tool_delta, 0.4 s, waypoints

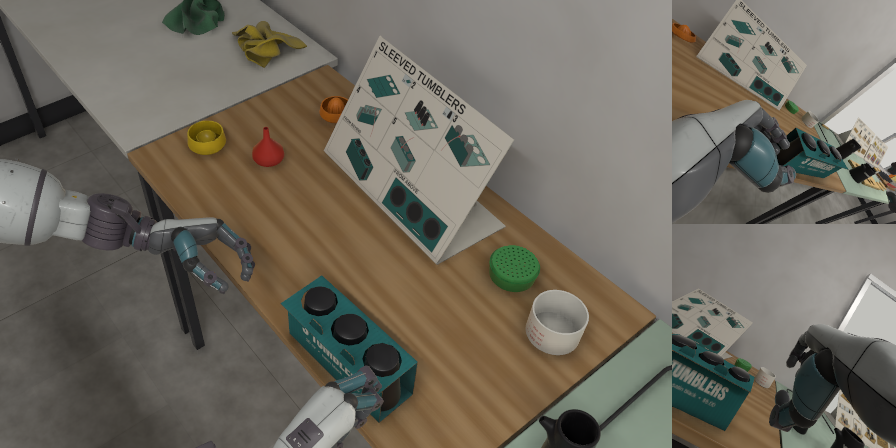R 37 942 502, 53 70 47, 52 -71 46, 28, tips 24 25 133, 25 92 135, 9 55 93. L -187 1004 804, 64 32 -70, -72 -7 -69, 34, tips 22 -31 153, 30 -85 154, 6 -86 155. Base. Camera 1125, 0 73 68, 100 0 0

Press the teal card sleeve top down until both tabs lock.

R499500500500500500500t500500500i500500500m500500500 L503512482499500500511t500506500i500494500m500495500 B500500500
